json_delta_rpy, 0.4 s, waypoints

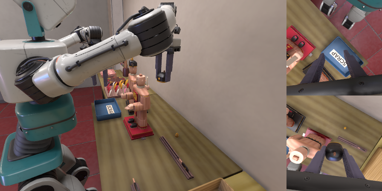R 498 -218 319, 1 -1 -100, 7 -100 1, 48. L 304 76 237, 0 0 -100, -65 76 0, 57. Base. Camera 58 -704 518, 52 75 -41, 83 -56 1

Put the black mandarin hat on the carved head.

{"right": {"position": {"x": -38.4, "y": 84.9, "z": 32.0}, "rotation": {"roll": 0.4, "pitch": 0.2, "yaw": -13.5}, "grip": 0.30}, "left": {"position": {"x": 0.1, "y": 0.1, "z": -0.3}}, "base": {"forward": 0.1, "left": 0.0, "turn_left": 0.0}}
